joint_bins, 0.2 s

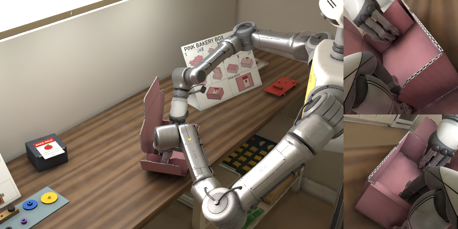R joints 65 53 -77 105 99 -45 -38, 582 -109 30, 0 0 -100, -4 100 0, 28, tips 15 29 134, 24 73 135, 7 73 135, -11 73 132. L joints 37 41 -46 111 59 -63 -23, 599 100 20, 19 3 -98, -18 98 -1, 0, tips 17 -40 134, 24 -52 135, 7 -53 133, -11 -54 131. Torso joints 770. Base. Camera 223 1409 1063, 22 -83 -52, -96 -26 2

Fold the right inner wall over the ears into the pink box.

128 128 128 128 128 128 128 0 130 147 122 127 117 124 128 123 126 128 125 128 128 128 128 128 128 128 128 0 128 128 128 128 128 128 128 128 128 128 128 128 128 128 128 128
